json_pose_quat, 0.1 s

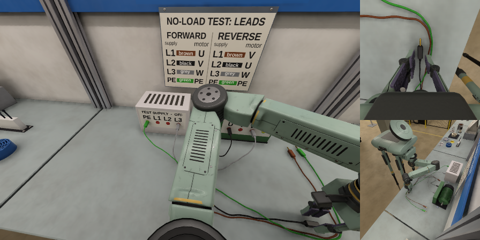R 381 -349 44, -1 0 -100, -100 0 1, 24. Base. Head 7 40. Camera 241 10 477, 76 9 -64, 12 -99 0
{"arm": {"position": [0.381, -0.349, 0.044], "rotation": [0.003, 0.706, -0.708, -0.001], "gripper": 0.024}, "base": [0.000, 0.000, 0.000], "head": [0.121, 0.693]}

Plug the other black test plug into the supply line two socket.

{"arm": {"position": [0.381, -0.350, 0.028], "rotation": [0.003, 0.706, -0.708, 0.000]}}
